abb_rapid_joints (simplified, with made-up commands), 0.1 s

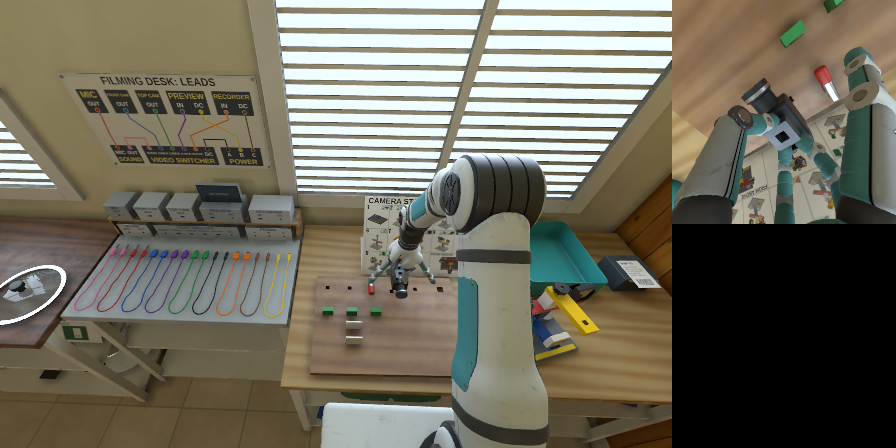R joints 0 42 102 0 36 -1, 598 0 916, 0 0 -100, 100 2 0, 29, tips 0 -23 146, 97 -31 141, 12 19 146, -12 19 146, -100 -32 140. Torso joints 772. Base. Camera 25 191 1720, 70 3 -71, 4 -100 0
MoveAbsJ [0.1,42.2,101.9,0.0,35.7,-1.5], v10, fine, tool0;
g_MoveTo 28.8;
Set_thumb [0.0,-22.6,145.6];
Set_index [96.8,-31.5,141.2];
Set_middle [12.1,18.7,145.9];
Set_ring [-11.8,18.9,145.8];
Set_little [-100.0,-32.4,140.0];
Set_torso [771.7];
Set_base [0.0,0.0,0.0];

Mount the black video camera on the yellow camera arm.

MoveAbsJ [4.0,35.1,106.6,-0.1,38.1,-6.5], v400, fine, tool0;
g_MoveTo 14.2;
Set_thumb [0.0,5.9,125.9];
Set_index [91.7,-30.1,144.1];
Set_middle [-1.6,-4.7,129.9];
Set_ring [1.6,-4.6,129.9];
Set_little [-100.2,-32.3,140.0];
Set_base [-0.1,0.0,0.0];
